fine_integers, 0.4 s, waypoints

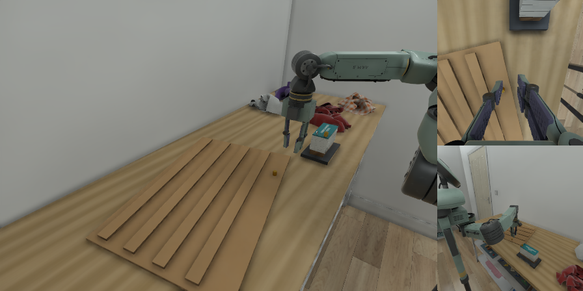R 573 -149 111, 0 0 -100, -100 -8 0, 29. Base. Camera 296 501 479, 59 -64 -49, -73 -68 0
57268,-14925,11084,23068,-21271,39,2859,0,0,0

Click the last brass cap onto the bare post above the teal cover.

59163,-9159,5250,23094,-21287,17,2859,0,1,0
